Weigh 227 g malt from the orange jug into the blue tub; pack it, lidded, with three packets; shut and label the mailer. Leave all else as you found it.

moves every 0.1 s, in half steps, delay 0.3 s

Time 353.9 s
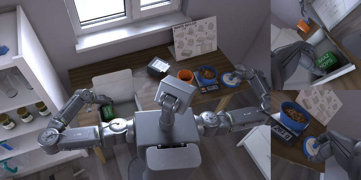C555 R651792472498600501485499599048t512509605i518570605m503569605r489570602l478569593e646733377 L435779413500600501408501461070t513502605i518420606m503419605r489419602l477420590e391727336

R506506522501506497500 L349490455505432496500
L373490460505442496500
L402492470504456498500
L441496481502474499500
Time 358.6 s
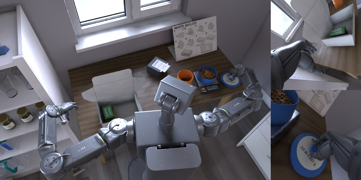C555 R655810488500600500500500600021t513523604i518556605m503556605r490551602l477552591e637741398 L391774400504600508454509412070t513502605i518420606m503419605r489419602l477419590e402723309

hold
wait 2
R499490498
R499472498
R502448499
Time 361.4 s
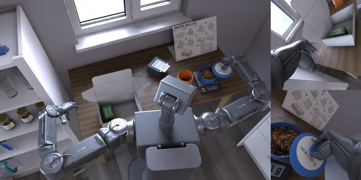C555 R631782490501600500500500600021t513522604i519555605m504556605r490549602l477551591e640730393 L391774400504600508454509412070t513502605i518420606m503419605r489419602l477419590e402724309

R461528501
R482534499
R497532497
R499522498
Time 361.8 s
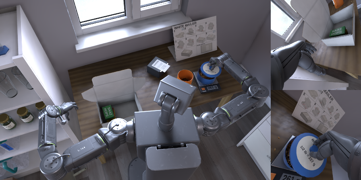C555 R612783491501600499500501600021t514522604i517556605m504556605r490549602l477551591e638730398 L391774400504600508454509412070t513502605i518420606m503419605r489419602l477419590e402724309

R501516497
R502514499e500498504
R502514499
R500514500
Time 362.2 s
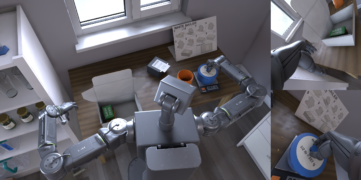C555 R610788491501600499500501600021t514522604i517556605m504556605r490549602l477551591e637731399 L391774400504600508454509412070t513502605i518420606m503419605r489419602l477419590e402724309

R499516498
R501516497
R501520497t501521493m500493498
R501524497
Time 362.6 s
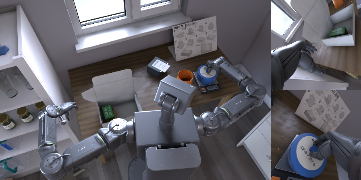C555 R610791491501600499500501600021t514522604i517555605m504556605r490549602l477551591e637731400 L391774400504600508454509412070t513502605i518420606m503419605r489419602l477419590e402724309

hold
hold
hold
hold
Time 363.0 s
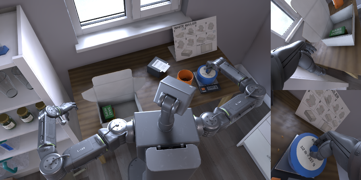C555 R610791491501600500500500600021t513522604i517555605m503555605r490549602l477551591e637732400 L391774400504600508454509412070t513502605i518420606m503419605r489419602l477419590e402724309

hold
R504508498
R504494498
R502474499
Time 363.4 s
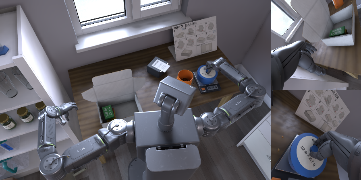C555 R610791491501600500500500600021t513522604i517555605m503555605r490549602l477551591e637732400 L391774400504600508454509412070t513502605i518420606m503419605r489419602l477419590e402724309

R501454497
R501438497
R500436496
R501452497
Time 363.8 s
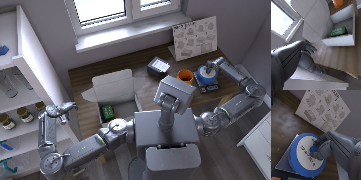C555 R610791491501600499500501600021t513522604i517556605m503556606r490549602l477551591e637731399 L391774400504600508454509412070t513502605i518420606m503419605r489419602l477419590e402724309

R499474498
hold
hold
hold
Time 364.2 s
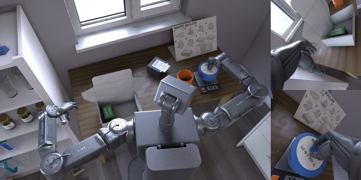C555 R610781491501600499500501600021t513522604i517556605m503556606r490549602l477551591e637729398 L391774400504600508454509412070t513502605i518420606m503419605r489419602l477419590e402724309

hold
R492484497500498500500
R483470497500496500500
R464446495500490500500
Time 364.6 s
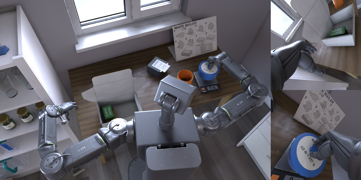C555 R610780491501600499500501600021t513522604i517556605m503556606r490549602l477551591e637729398 L391774400504600508454509412070t513502605i518420606m503419605r489419602l477419590e402724309

R449428490500484500500e495474504
R435414484500480500500
R425410477500476500500
R419416467500474500500
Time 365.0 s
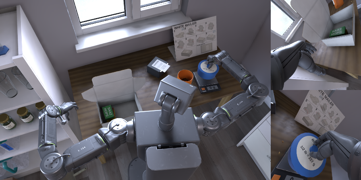C555 R607776491501600499497501600021t513522604i517556605m503556606r490549602l477551591e637728399 L391774400504600508454509412070t513502605i518420606m503419605r489419602l477419590e402724309

R413426459500470500500
R409440447500470500500
R406452440501468502500
R403466433499468503500e496484502
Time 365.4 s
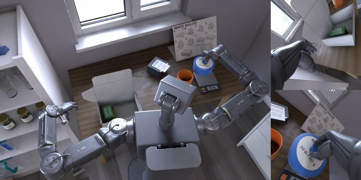C555 R595762488501600499484501599021t513522604i517556605m503556606r490549602l477551591e636723400 L391774400504600508454509412070t513502605i518420606m503419605r489419602l477419590e402723309

R399476430499468503500e494482505
R398488428498468501500
R398496428498468501500
R400504427498470501500
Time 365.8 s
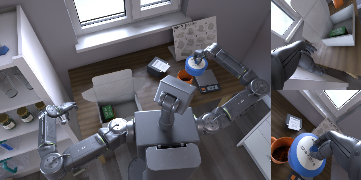C555 R579753478501600500466500594021t513522604i517556605m503556606r490549602l477551591e635721400 L391774400504600508454509412070t513502605i518420606m503419605r489419602l477419590e402723309

R400508427498470501500
R399512426499470503500
R399516426499470503500
R399518426501472502500e465486538
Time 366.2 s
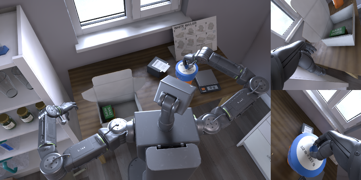C555 R562752466501600500450501586021t513522604i517556605m503556606r490549602l477551591e634718403 L391774400504600508454509412070t513502605i518420606m503419605r489419602l477419590e402724309

R398520428500472500500
R397522431498472501500
R396524433498474501500
R395524436499474503500
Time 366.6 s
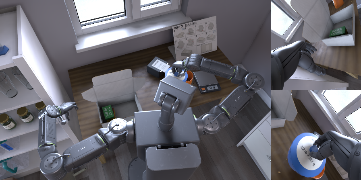C555 R545755454501600500435501576021t513522604i517556605m503556606r490549602l477551591e629717408 L391774400504600508454509412070t513502605i518420606m503419605r489419602l477419590e402724309

R394522439499476503500e420490559
R392522442499476503500
R391520447501478502500
R390520452501478502500
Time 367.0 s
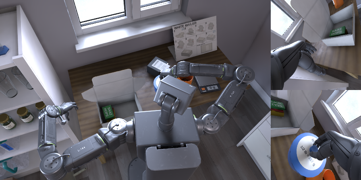C555 R527759443501600500424501565021t513522604i517556605m503556606r490549602l477551591e619715418 L391774400504600508454509412070t513502605i518420606m503419605r489419602l477419590e402724309

R388520457501478502500
R387518460501478502500e384504541
R385516465501480502500e381504533
R384514468499482503500e381504524
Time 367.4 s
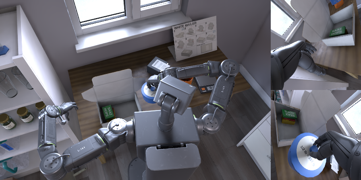C555 R508763434501600500416501554021t513522604i517556605m503556606r490549602l477551591e602714428 L391774400504600508454509412070t513502605i518420606m503419605r489419602l477419590e402724309

R384514473499482503500
R389520479501484502500
R398526484501486502500
R421538491501488502500
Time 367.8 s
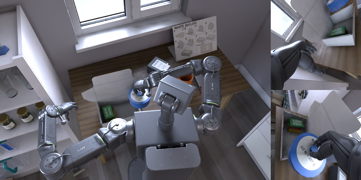C555 R488766428501600500410501543021t513522604i517556605m503556606r490549602l477551591e582715434 L391774400504600508454509412070t513502605i518420606m503419605r489419602l477419590e402723309

R445552495
R471566498501496502500
R488574499e478540501
R498576501
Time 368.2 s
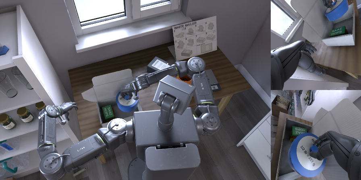C555 R469771424501600500406501535021t513522604i517556605m503556606r490549602l477551591e564719435 L391774400504600508454509412070t513502605i518420606m503419605r489419602l477419590e402723309

R502572499
R502564499
R504554498
R502542499
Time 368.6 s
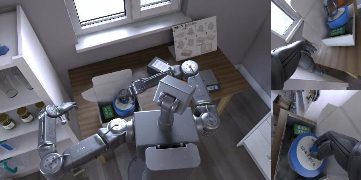C555 R465783424501600500406501533021t513522604i517556605m503556606r490549602l477551591e560726435 L391774400504600508454509412070t513502605i518420606m503419605r489419602l477419590e402724309

R502534499
R502526499
R504518498
hold
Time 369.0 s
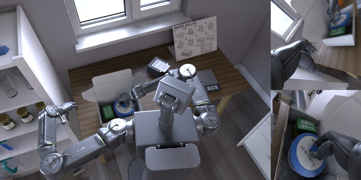C555 R465794424500600500406500533021t513522604i517556605m503556606r490549602l477551591e559733435 L391774400504600508454509412070t513502605i518420606m503419605r489419602l477419590e402724309

R504506498
hold
hold
R502498499500500500500
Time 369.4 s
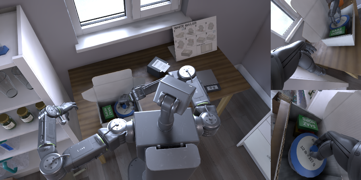C555 R465797424500600500406500533021t513522604i517555605m503556606r490549602l477551591e559735435 L391774400504600508454509412070t513502605i518420606m503419605r489419602l477419590e402724309

hold
hold
hold
hold
hold
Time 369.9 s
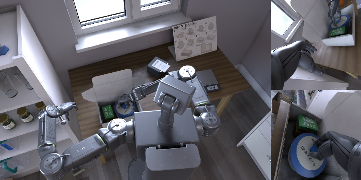C555 R465797424500600500406500533021t513522604i517555605m503555605r490549602l477551591e559735435 L391774400504600508454509412070t513502605i518420606m503419605r489419602l477419590e402724309

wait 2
Rt502520494i500488497
Rt501510498i500494499m500496499
Rt500499500i499500500m500501500
Ri500501500r500501500l500501500
Rt500499500i500502500m500502500r500502500l500502500
Rt500499500i500502500m500502500r500503500l500503500
Rt500497500i500503500m500503500r500504500l500504500
Rt500492499i500509499m500508499r500514500l500511501
Rt499488500i500516499m500512500r500519500l500515501
Rt499491500i500512499l500513500
Ri500505500l500510499
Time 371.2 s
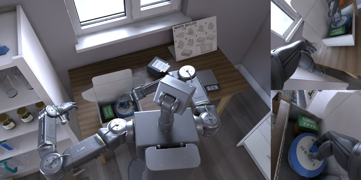C555 R465797424500600500406500533028t513518605i517559606m503559606r490553602l477554592e559735435 L391774400504600508454509412070t513502605i518420606m503419605r489419602l477419590e402724309

Rr500503500
Rm500502500
Rm500501500
hold
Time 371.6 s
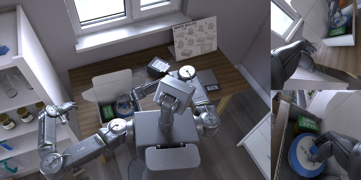C555 R465797424500600500406500533050t513508605i517572605m503570606r489570602l477571592e559735435 L391774400504600508454509412070t513502605i518420606m503419605r489419602l477419590e402724309

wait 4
R501490497
R503474497
R504452498
R504432498
R502428499
R501436497
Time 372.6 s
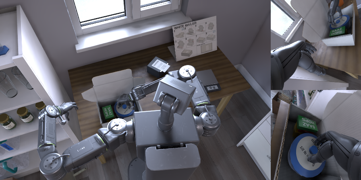C555 R465795424500600500406500533050t512508604i517571605m503571606r489571602l477572592e559734435 L391774400504600508454509412070t513502605i518420606m503419605r489419602l477419590e402724309

R501456497
hold
hold
hold
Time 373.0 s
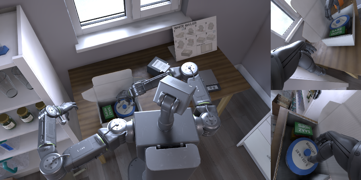C555 R465784424500600500406500533050t512508604i517571605m503571606r489571602l477572592e560728436 L391774400504600508454509412070t513502605i518420606m503419605r489419602l477419590e402724309

hold
B497502502
B489507506
B477513511
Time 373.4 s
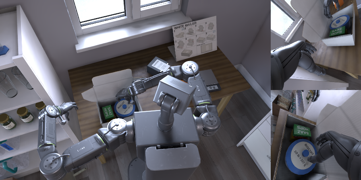C555 R465781424500600500406500533050t512508604i517571605m503571606r489571602l477572592e560726436 L391774400504600508454509412070t513502605i518420606m503419605r489419602l477419590e402724309

B466519517
B457525522
B450529525
R502498499 B446531527
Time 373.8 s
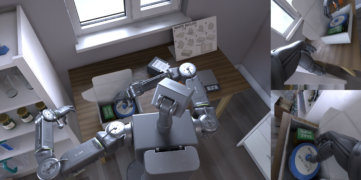C555 R460782417500600500405500531050t512508604i517571605m503571606r489571602l477572592e556726431 L387774391504600507456508411070t513502605i518420606m503419605r489419602l477419590e400724302

B445531528
R504498500500500500500 B446531527
B449529525
B455525523
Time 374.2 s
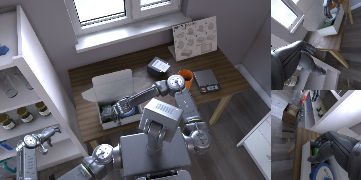C555 R444781389500600500403500524050t512508604i517571605m503571606r489571602l477572592e539726412 L372774357503600508463509408070t513502605i518420606m503419605r489419602l477419590e394724272

B463521519
B473516514
B485509508
hold
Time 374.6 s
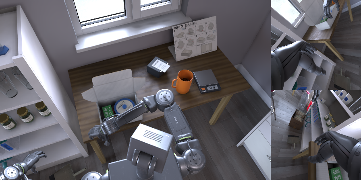C555 R430781361500600500401500517050t512508604i517571605m503571606r489571602l477572592e523726391 L361774324503600509470509405070t513502605i518420606m503419605r489419602l477419590e388724240

hold
hold
hold
hold
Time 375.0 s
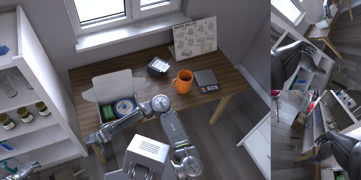C555 R427781353500600500401500515050t512508604i517571605m503571606r489571602l477572592e518726383 L359774315503600509472509405070t513502605i518420606m503419605r489419602l477419590e387724228

hold
hold
hold
R513484527502500514500t500505500i500495500m500495500r500495500l500495500 L518500529489506510500t500497500i500504500m500504500r500504500l500504502
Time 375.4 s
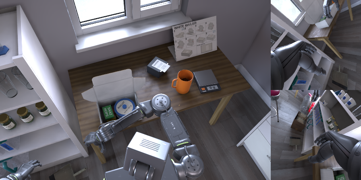C555 R427781354500600500401500515050t512508604i517571605m503571606r489571602l477572592e518726383 L359774316503600508472509405070t513502605i518420606m503419605r489419602l477419590e387724229

R522468558503498530500 L533502562477512517500t500491500i500509500m500510500r500510500l500510502
R536450596506500546500t500501500i500499500m500499500 L554506603469518528500t500489500i500511500m500512500r500512500l500511502
R547440619506502557500t500506499i500497500m500498499 L571506628468520535500t500490500i500511500m500511500r500510500l500506500
R553432632510506559500t500501500i500498500m500499500 L579508637479524536500t500497500i500504500m500505500r500505500l500504500
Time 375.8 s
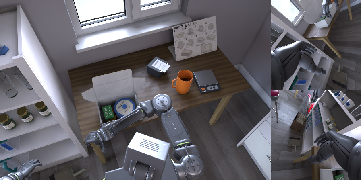C555 R428780356496600501401496514046t512510605i517569605m503568606r489569602l477569592e519726383 L360774318500600505470505405066t513500605i518422606m503422605r489422602l477422590e387723229

R557428632511512557500t500505500i500497500m500497500 L586506637494526534500t500497500i500504500m500503500r500503500l500502500
R559424627517520551500t500499500i500499500m500499500 L589504631513528527500t500497500
R560420624520532544500t500499500 L592502627527530520500t500501500i500501500
R560414620525546535500e564538486 L598500620541532512500t500496499i500503499m500502499
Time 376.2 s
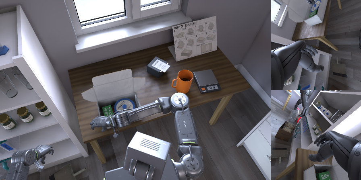C555 R434770376465594505408465515039t512514604i517566605m503566605r489566602l477567592e541732387 L370776339481598489459482411045t513490605i518433606m503433605r489433602l477432592e374721247

R557410617524558524500 L602500616551532505500t500498500i500500499m500501500
R552406617521568512500 L607500607557532494500t500496500i500502500m500501500
R548406617512574503500 L613502600558530486500t499500500i500499500m500499500
R544406623499572494500 L618504593556528474500
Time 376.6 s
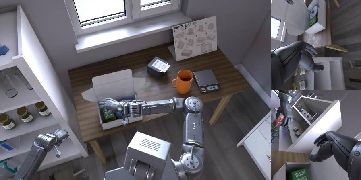C555 R443756398446581524423441526039t512514604i517565605m503565605r489566602l477567592e558739386 L385776362469595508446489416040t513488604i517436605m503435605r489434602l477432592e366730266

R542408628484568490500 L624508586550522466500t500501500i500499500e502546570
R540412634469560486500 L630510576541514455500
R540420629458550486500 L636514569528506447500
R535432607459538488500 L634518557514496440500
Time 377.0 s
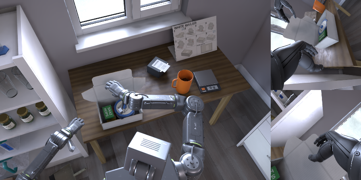C555 R451740420461579548440439551039t512513604i517565605m503565605r489566602l477567592e558736386 L405777381482589543433521428039t512487605i518435605m503434605r489434602l477432592e365737278

R528448580465528492500 L628518548500486438500
R518468544478518495500 L616518536487474440500
R511484519 L600518526478466442500
L585518518472458445500
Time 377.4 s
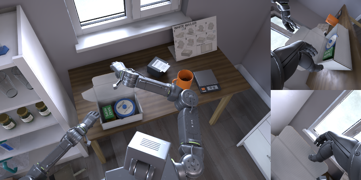C555 R457728441480591537454458578039t512513604i517565605m503565605r489566602l477567592e548723387 L428779393509583556443550435040t513487605i518435605m503434605r489434602l477432592e367749291

L572518513470454450500
R501498497 L561516507470452454500
L551516505470450459500
L541514503472450462500
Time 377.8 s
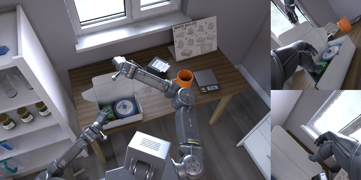C555 R459726445483594531458465583039t512513604i517565605m503565605r489566602l477567592e543719387 L446783398527583549476555420040t513487605i518435605m503434605r489434602l477432592e378769301

L536512501474454468500
L524506500483468477500
L514504498
hold
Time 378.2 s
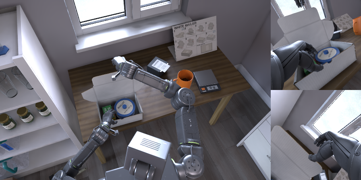C555 R459725445484593532458464583039t512513604i517565605m503565605r489566602l477567592e543719386 L455785399535583543514541410040t513487605i518435605m503434605r489434602l477432592e392784307

hold
hold
hold
hold
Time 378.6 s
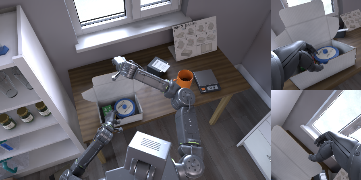C555 R459725445484593532458464583039t512513604i517565605m503565605r489566602l477567592e543719387 L457786399537583542526534410040t513487605i518435605m503434605r489434602l477432592e399789309

hold
L501498497
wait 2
R502528499e507510501 L502518499t500495500i500505500m500505500r500505500l500505500
R503558501 L503538501
R503574501503500501500 L503554501t500495500r500505500l500505500
R503572501506500504500 L501554502t500495500i500504500m500505500r500505500l500505500
R501566502511500506500 L502536499t500496500i500504500r500505500l500505500
